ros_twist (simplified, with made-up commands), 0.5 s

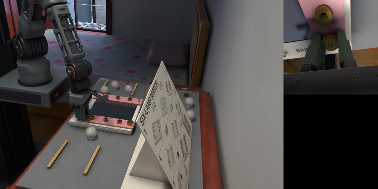R 362 -182 53, -1 0 -100, -1 -100 0, 23. Base. Camera 716 -966 599, -13 87 -47, 98 18 6

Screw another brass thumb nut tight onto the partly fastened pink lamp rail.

twist: {linear: {x: 0.000, y: 0.000, z: 0.000}, angular: {x: 0.00, y: 0.00, z: 0.62}}
gripper: {position: 0.038}
cmd_vel: {linear: {x: 0.000, y: 0.000}, angular: {z: 0.000}}
